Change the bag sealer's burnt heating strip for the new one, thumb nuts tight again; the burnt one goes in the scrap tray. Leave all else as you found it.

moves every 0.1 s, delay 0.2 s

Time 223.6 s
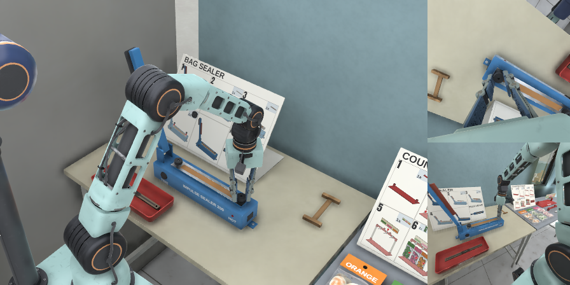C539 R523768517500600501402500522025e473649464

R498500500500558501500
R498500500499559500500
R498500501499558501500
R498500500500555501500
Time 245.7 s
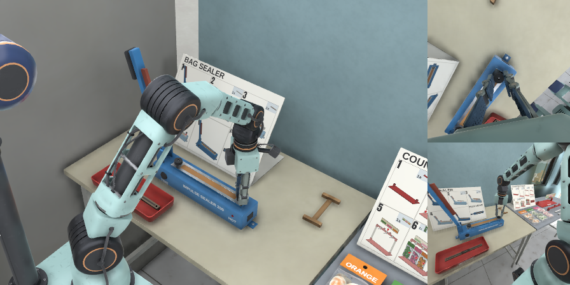C539 R523769517500600500489500401025e481650456

R499500500500554500500
R499500500500554500500
R499500500499554500500
R499500500499553500500
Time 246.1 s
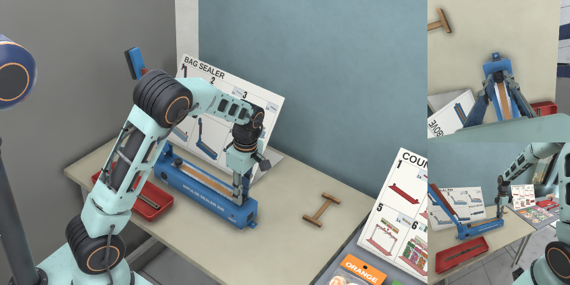C539 R523769517500600501420500441025e477649460

R500500500500554500500
R500500501500554500500
R500500501500554500500
R500500501500554500500
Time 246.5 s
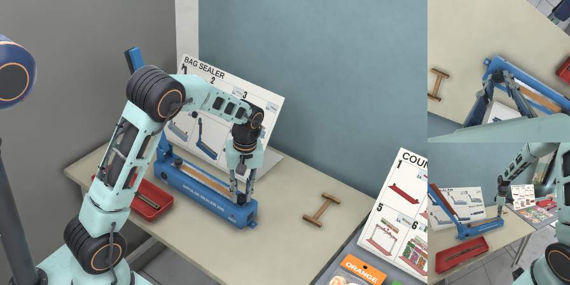C539 R523769517500600500402500518025e474649463

R500501501500554500500
R500501501500554500500
R500501500500554500500
R500501500500554500500
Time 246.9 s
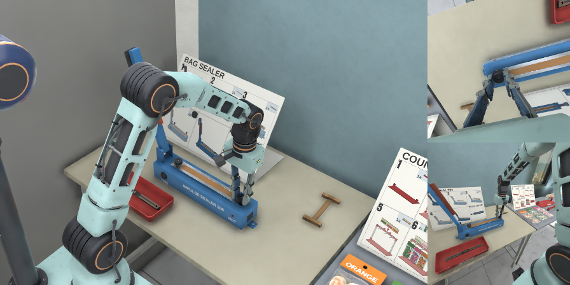C539 R523769517500600501437500578025e470649467

R500501500500554501500
R500501500500552501500
R500501500499541500500
R500501500499529500500
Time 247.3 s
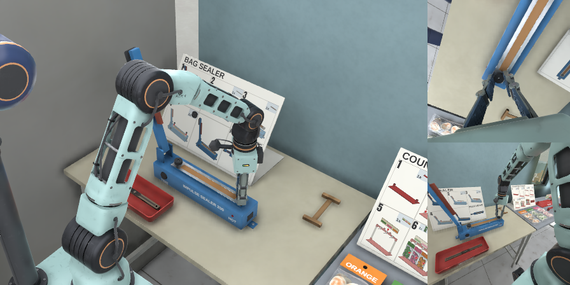C539 R523769517500600501519499598025e467649470

R500501500500523500500
R500501500500521500500
R500501500500521500500
R500501500499520500500
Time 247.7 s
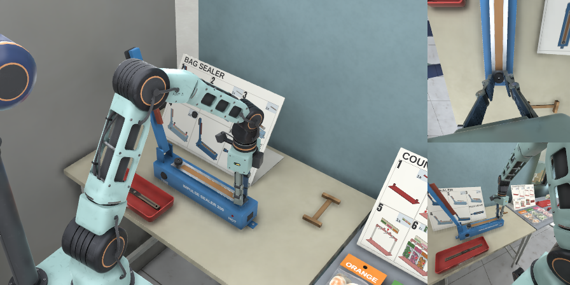C539 R523769517500600501551499586025e466650472

R500501500499516500500
R500501500500510500500
R500501500500507500500
R500501500500507500500
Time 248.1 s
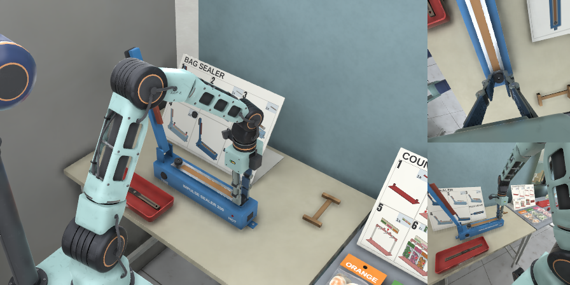C539 R523769517500600500567499574025e464650473

R500500500500500500500
hold
hold
hold
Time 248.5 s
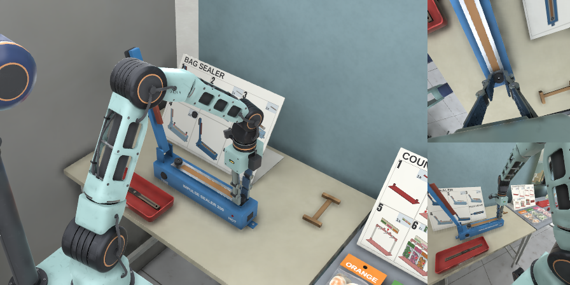C539 R523769517500600500569499572025e464650473

hold
R500500500500499500512
hold
hold
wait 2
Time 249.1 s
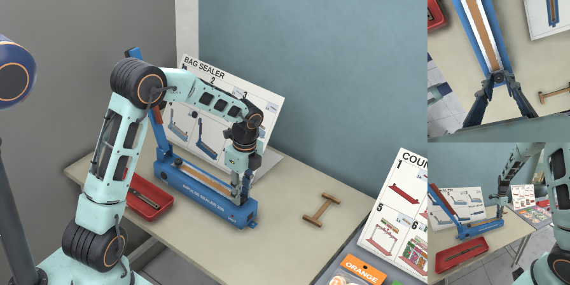C539 R523769517500600500568499573037e464650473

R500493500
R500484500500500500509
R497470493
R491457484500500500524
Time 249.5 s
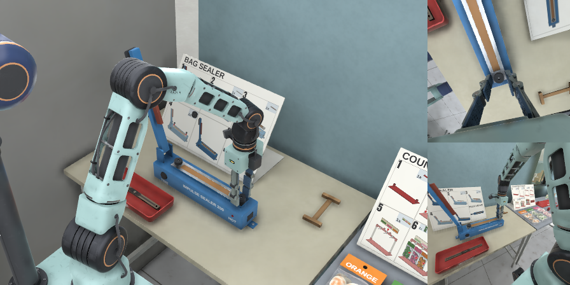C539 R523767517500600501568499573037e463649472

R485453474
R481457467499500500518
R483468469
R488479479
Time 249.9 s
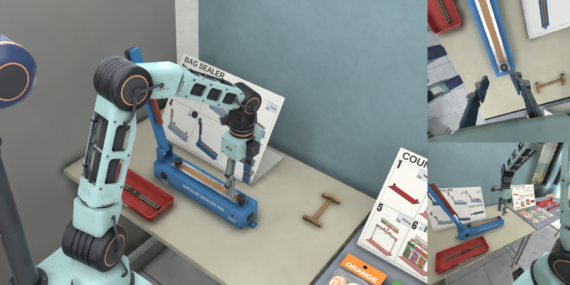C539 R519749509501600501568499573067e454641456

R494490489
R498497496
hold
hold
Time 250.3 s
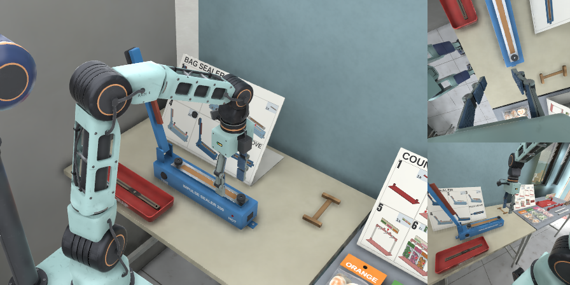C539 R514741501501600501568499573070e451639448

hold
hold
hold
hold
